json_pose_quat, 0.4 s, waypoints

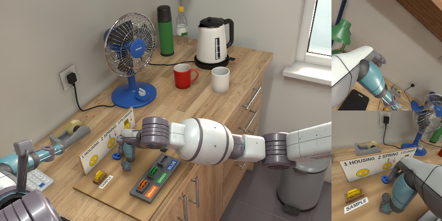R 883 -158 31, 33 23 -92, 60 -80 2, 27, tips 24 25 134, 25 91 135, 9 54 93. L 814 241 456, 31 -87 -37, -94 -34 1, 119, tips 21 13 152, 30 -130 154, 6 -130 154. Camera 357 549 873, 35 -72 -60, -92 -38 -8
{"right": {"position": [0.883, -0.158, 0.031], "rotation": [0.055, -0.928, -0.312, -0.199], "gripper": 0.027, "thumb": [0.024, 0.025, 0.134], "index": [0.025, 0.091, 0.135], "middle": [0.009, 0.054, 0.093]}, "left": {"position": [0.814, 0.241, 0.456], "rotation": [0.325, 0.679, -0.473, 0.457], "gripper": 0.119, "thumb": [0.021, 0.013, 0.152], "index": [0.030, -0.130, 0.154], "middle": [0.006, -0.130, 0.154]}}

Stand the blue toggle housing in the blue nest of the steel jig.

{"right": {"position": [0.894, -0.157, 0.027], "rotation": [0.055, -0.926, -0.316, -0.198]}}
